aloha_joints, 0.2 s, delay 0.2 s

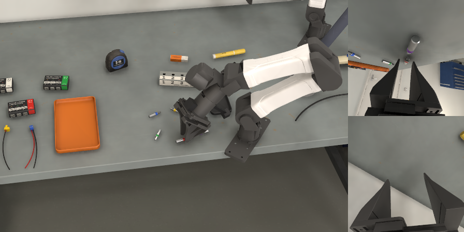R joints 11 3 102 75 89 9, 299 -241 120, 1 2 -100, -4 100 2, 75. L joints -24 -49 164 26 109 23, 216 414 17, 41 54 -73, -81 59 -1, 28. Camera -279 1409 1209, 34 -62 -71, -87 -50 3
[-0.427, -0.855, 2.863, 0.450, 1.901, 0.398, 0.37, 0.200, 0.052, 1.773, 1.303, 1.551, 0.163, 1.00]

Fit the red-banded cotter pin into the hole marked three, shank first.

[-0.428, -0.842, 2.863, 0.448, 1.901, 0.399, 0.23, 0.200, 0.052, 1.773, 1.303, 1.551, 0.163, 1.00]
